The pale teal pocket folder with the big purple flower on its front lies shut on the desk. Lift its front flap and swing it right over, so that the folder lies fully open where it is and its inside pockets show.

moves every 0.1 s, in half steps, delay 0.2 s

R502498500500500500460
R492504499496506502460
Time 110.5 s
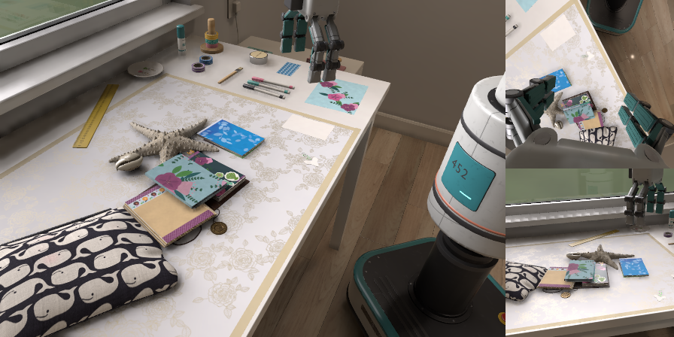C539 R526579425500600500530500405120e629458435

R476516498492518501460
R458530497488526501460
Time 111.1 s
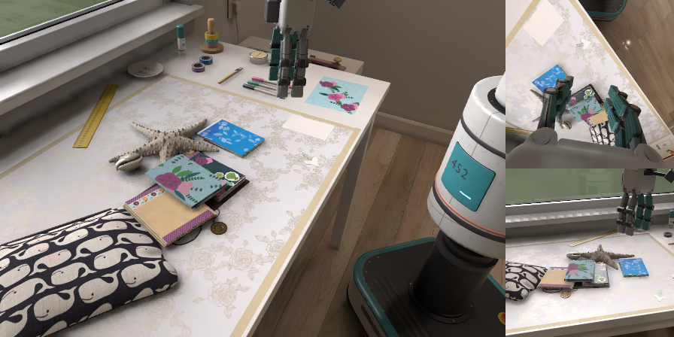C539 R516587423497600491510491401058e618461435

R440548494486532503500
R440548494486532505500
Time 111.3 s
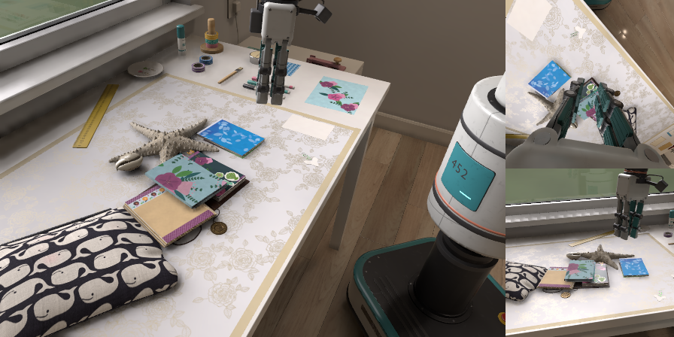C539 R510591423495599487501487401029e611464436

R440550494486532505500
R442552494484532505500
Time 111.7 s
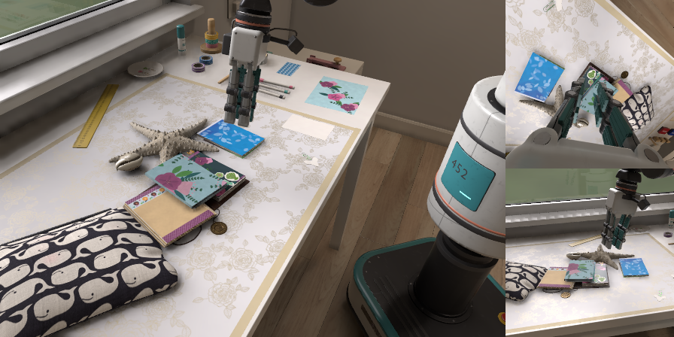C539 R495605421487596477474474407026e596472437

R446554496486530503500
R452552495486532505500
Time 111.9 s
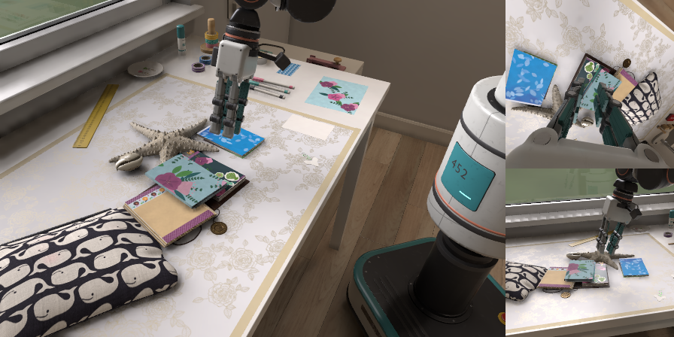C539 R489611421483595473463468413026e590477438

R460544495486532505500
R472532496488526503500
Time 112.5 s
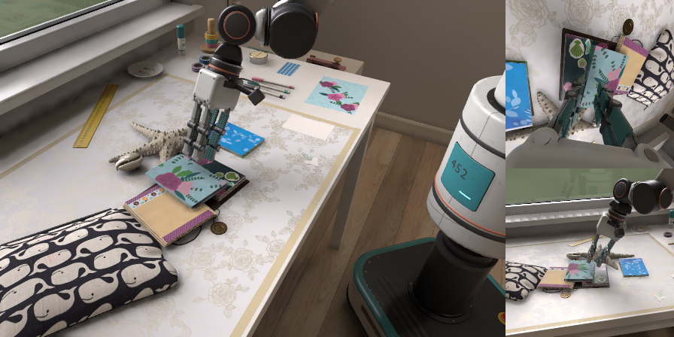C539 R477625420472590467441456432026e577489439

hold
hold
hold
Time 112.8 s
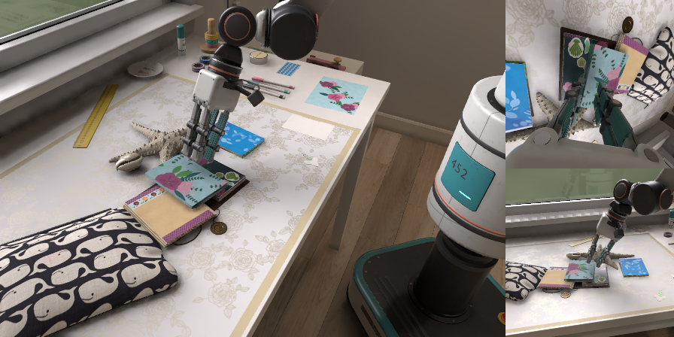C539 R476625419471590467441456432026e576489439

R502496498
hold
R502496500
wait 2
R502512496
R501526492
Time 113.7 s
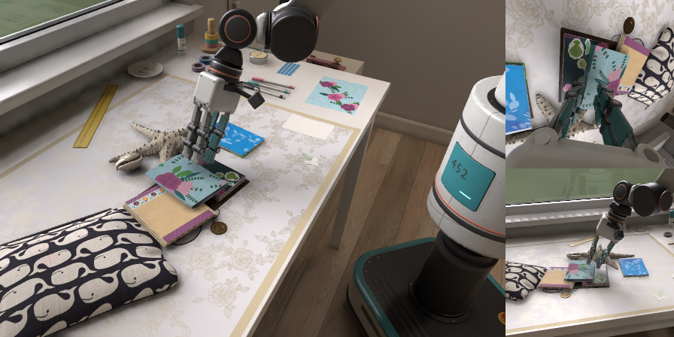C539 R477627419471590467441456432026e576490439

R498498494
R496496496
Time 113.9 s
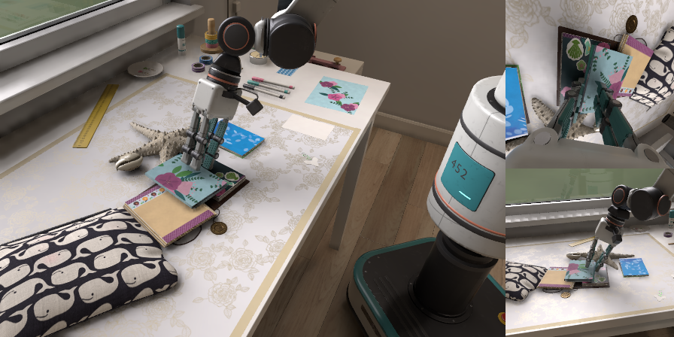C539 R476629418471590467441456432026e574492438

R498496496
R498494498
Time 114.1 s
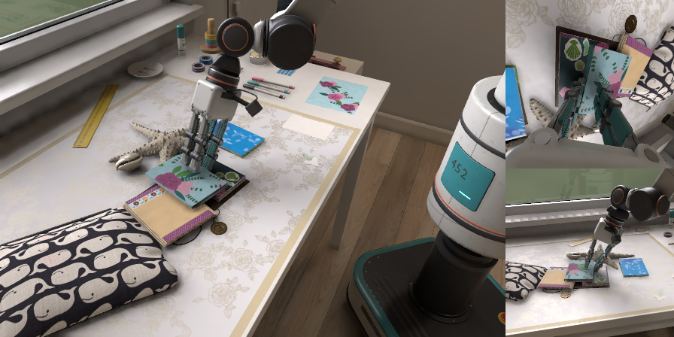C539 R476629417471590467441456432026e574492438

R500486498
R498480496
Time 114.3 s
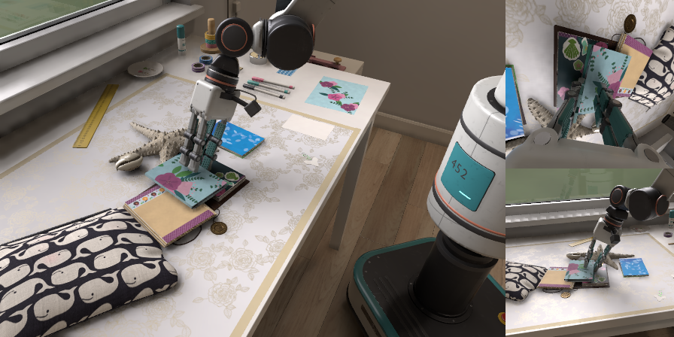C539 R475629417471590467441456432026e574492438

R496470494
R495464492
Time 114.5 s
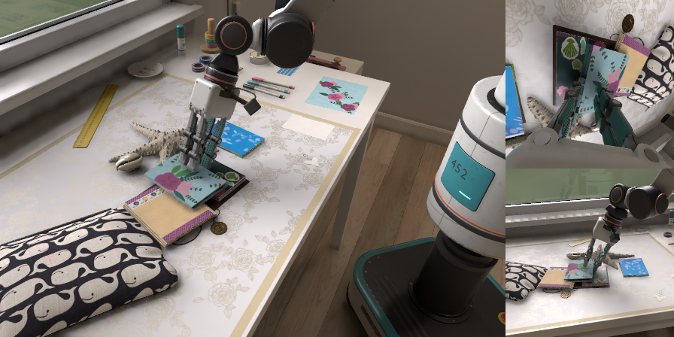C539 R475627417471590467441456432026e574492438

R491456487
R485450481
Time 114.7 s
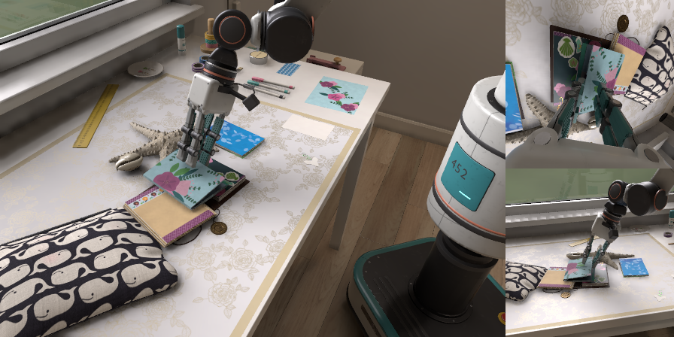C539 R474624416471590467441456432026e575490437

R480450475
R476454468502502500500
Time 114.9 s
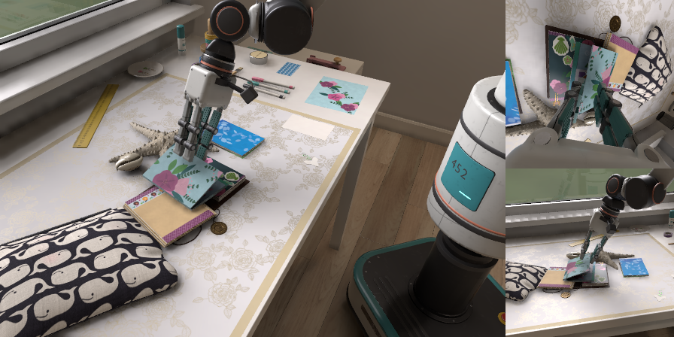C539 R473619414471590467441456432026e577488437

R470466464510502495500
R467478460521502489500
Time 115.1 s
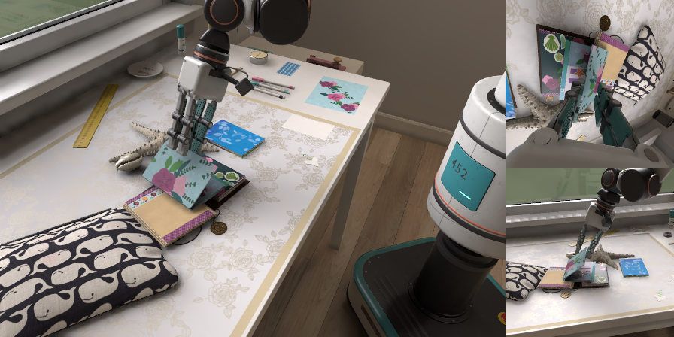C539 R470614411471590467441457432026e579486436

R461490453527502488500
R460496447529502486500
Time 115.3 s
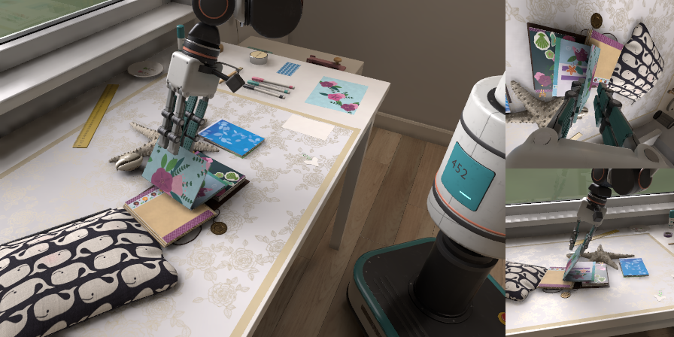C539 R468611408473592471439460431026e579486433

R460504447529502486500
R459512449529502486500
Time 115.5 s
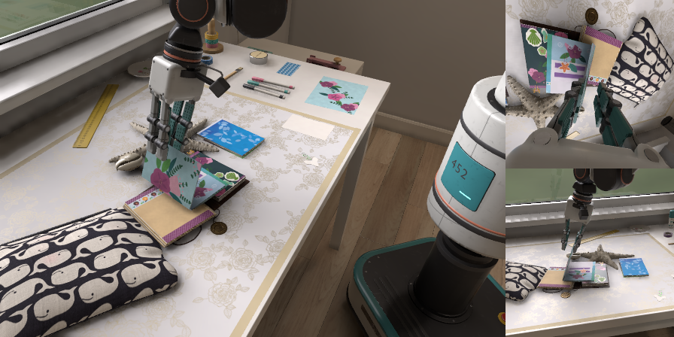C539 R462610402479596483437473427026e577489428

R463522455531502486500
R467530460531500486500
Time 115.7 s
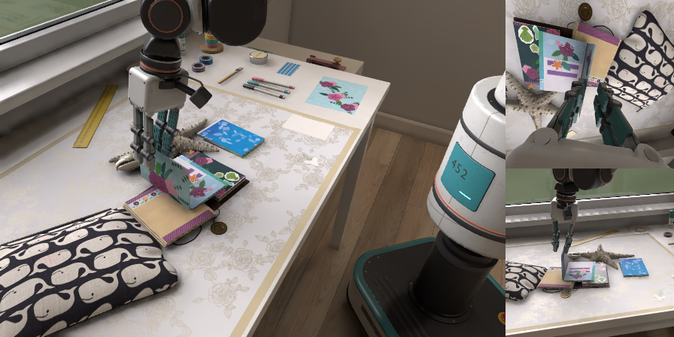C539 R457611396485599494435486425026e573495422

R472532464529500488500
R478532470525500488500
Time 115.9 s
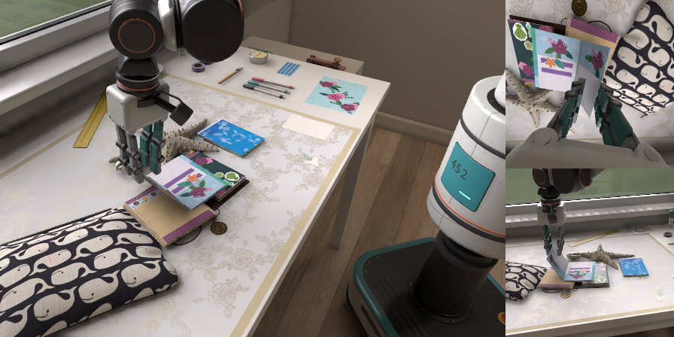C539 R453615391491599506434499425026e568504417

R483526479521498489500
R487520485517498493500
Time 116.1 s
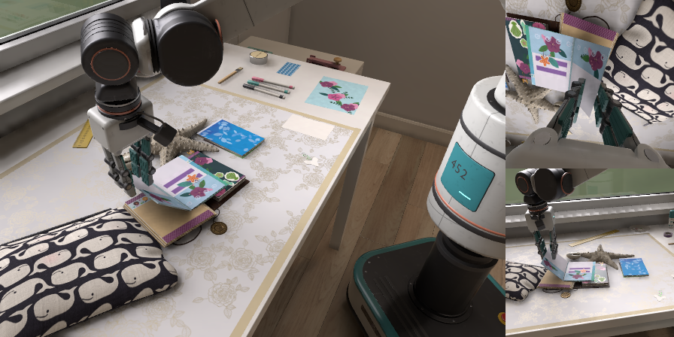C539 R450618387496598517434510425026e563515411

R493512489510500497500
R494504494
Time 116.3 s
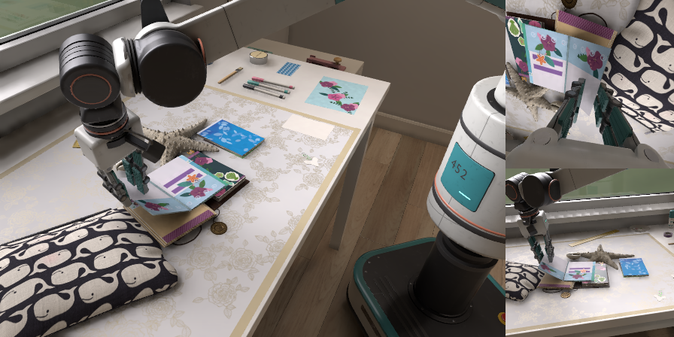C539 R448621384500597524435518426026e560526407

R494500494
R495498492
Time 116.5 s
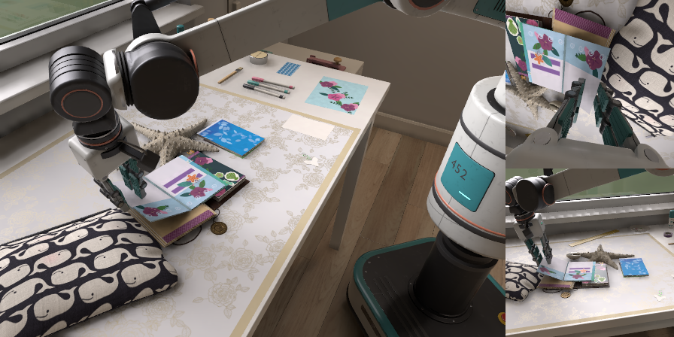C539 R447623383501596528436522427026e558532405

hold
hold
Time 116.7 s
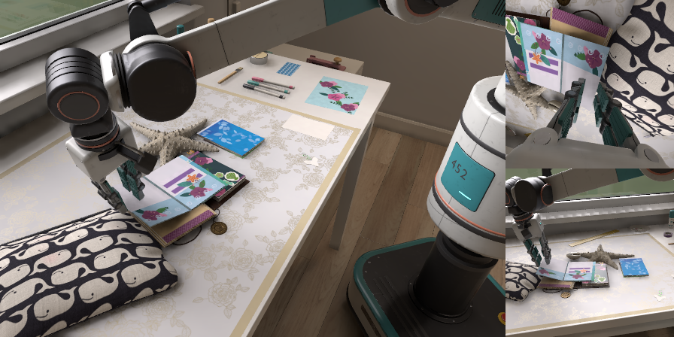C539 R446623382501596528435521427026e558534405

hold
hold
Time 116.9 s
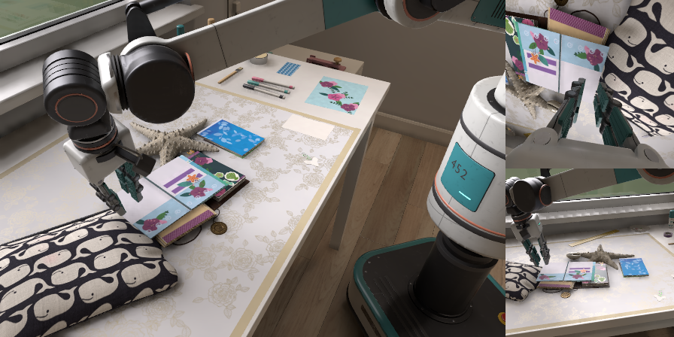C539 R446623382501596528436521427026e558536404

hold
R500496502
R500496504
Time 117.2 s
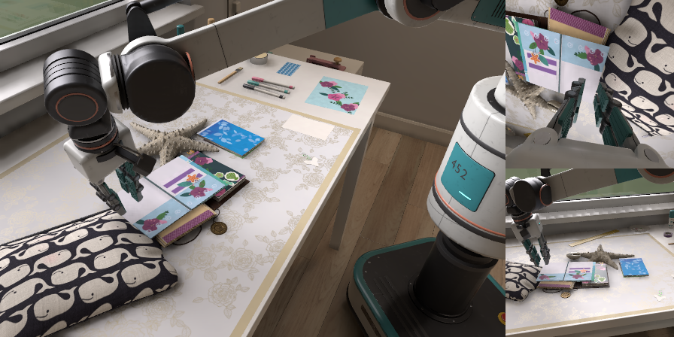C539 R446623382500596527435521427026e558535404

hold
hold
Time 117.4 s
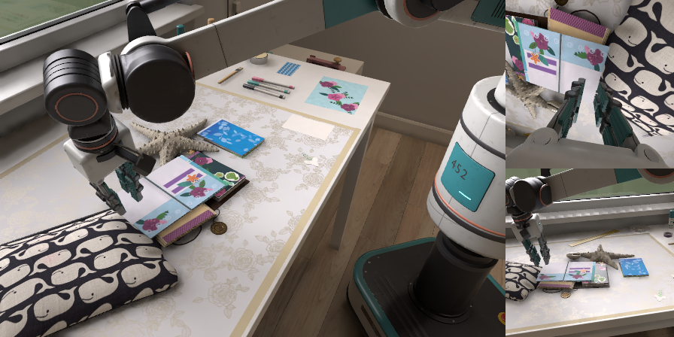C539 R446623382500596527435521427026e558536404

hold
R504470502
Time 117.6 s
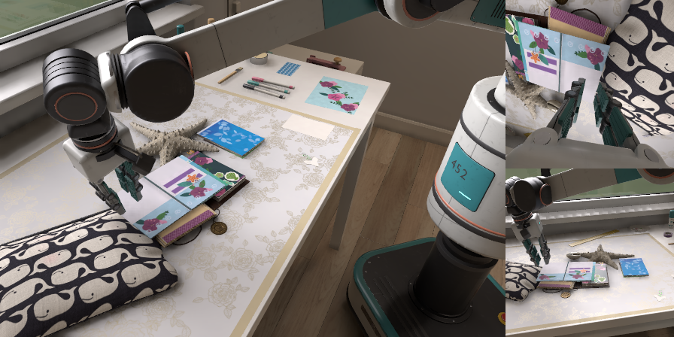C539 R446623382500596527435521427026e557536404

R508440503500500500540
R520416507500500500540
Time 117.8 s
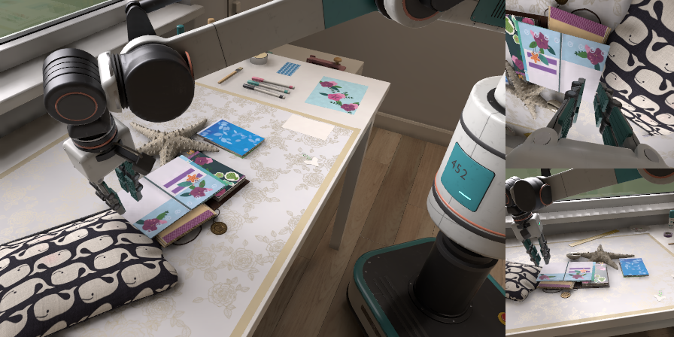C539 R446622382501596527435521427026e557536404

R533404510500500500540
R547404513500500500540
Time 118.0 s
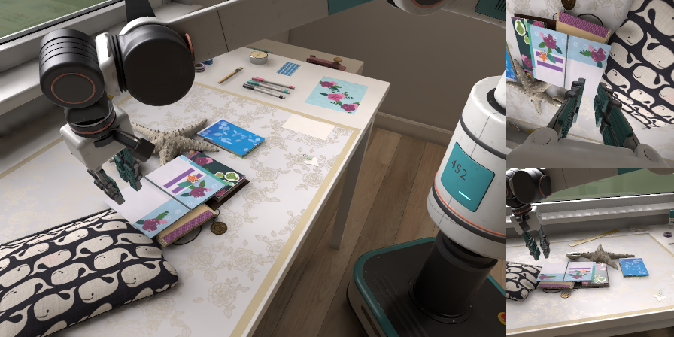C539 R447615382501596527435521427026e559531405

R557414516500500500540
R555434516500500500540
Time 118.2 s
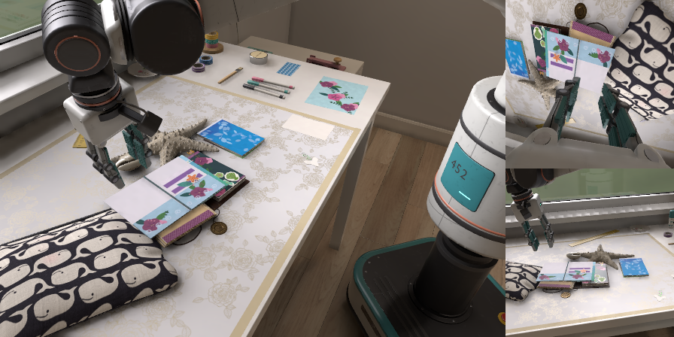C539 R451604384500596527435521427058e562521406

R545456515500500500540
R525478510500500498531
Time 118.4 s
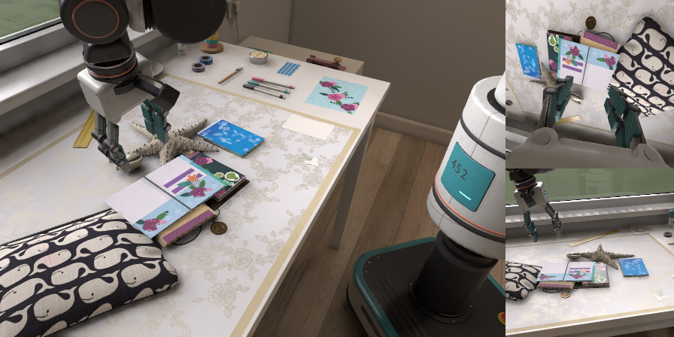C539 R457595385500596527436521427078e567509407

R508490505
hold
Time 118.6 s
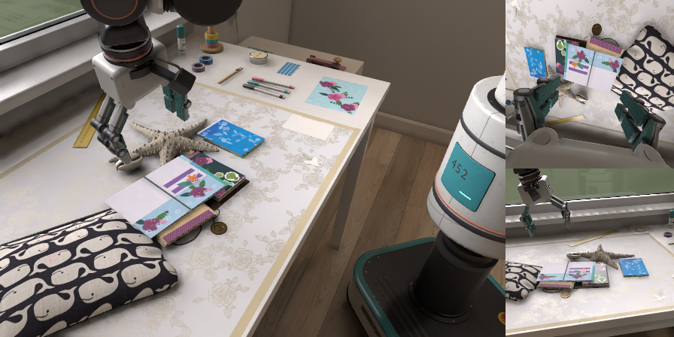C539 R462592387500596527436521426113e572501409

hold
hold
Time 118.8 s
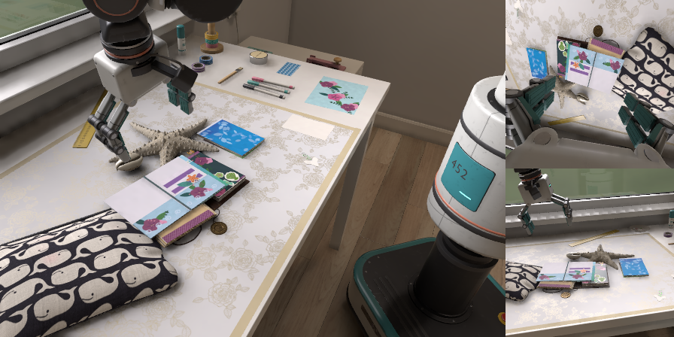C539 R462591387501596527436521426120e572501409

hold
hold
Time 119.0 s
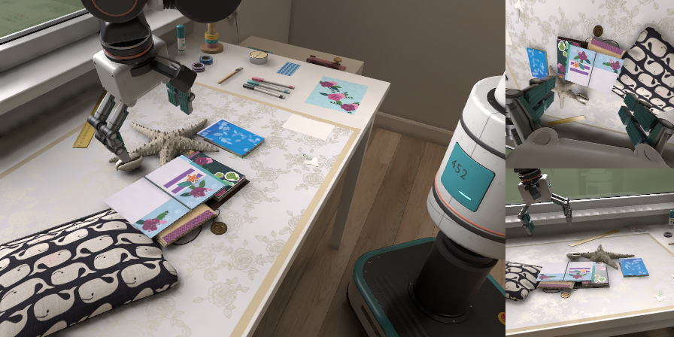C539 R462591387501596527436522426120e572501409

hold
hold
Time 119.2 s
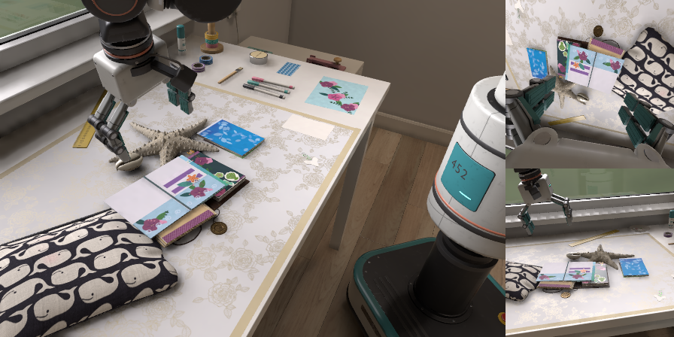C539 R462591387501596527436522427120e572501409

hold
hold
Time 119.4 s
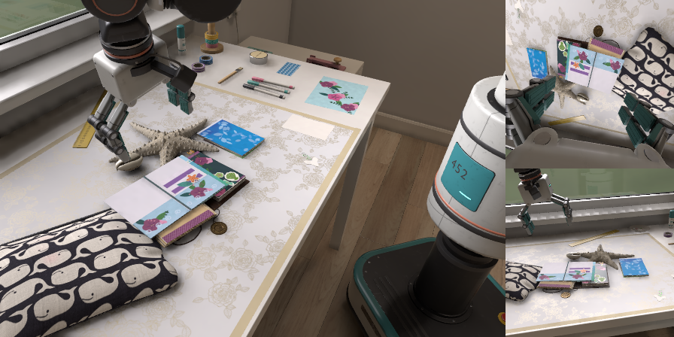C539 R462591387501596527436522427120e572501409

hold
hold
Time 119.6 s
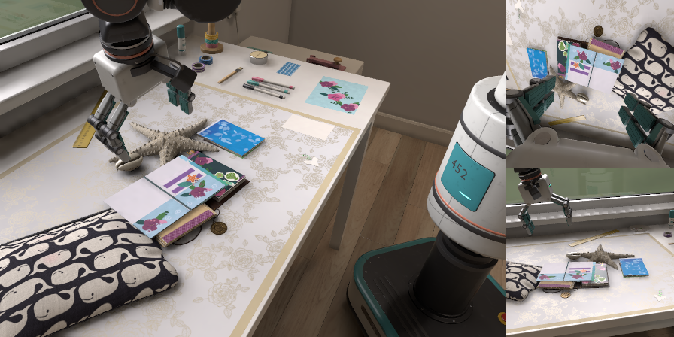C539 R462591387501596527436522427120e572501409

done
